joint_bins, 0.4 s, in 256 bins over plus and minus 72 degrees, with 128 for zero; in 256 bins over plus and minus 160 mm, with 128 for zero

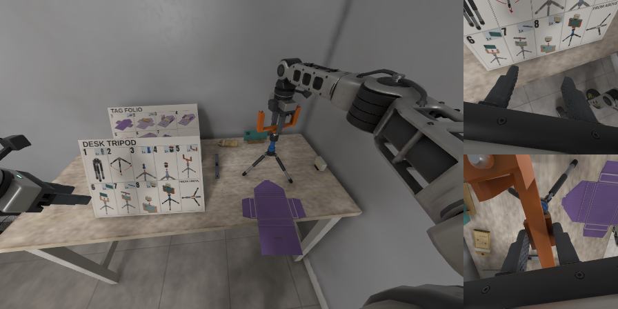R joints 92 29 -94 37 94 -89 94, 607 -328 1013, 0 0 -100, -100 -7 0, 33. L joints 15 55 1 118 -108 90 -11, 432 305 1012, 40 -32 -86, -62 -78 0, 60. Torso joints 460. Base. Head -14 41. Camera 121 -20 1341, 73 -18 -66, -24 -97 0

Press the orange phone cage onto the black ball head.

126 127 129 125 128 129 127 0 129 128 127 128 128 128 128 139 127 128 128 128 128 128
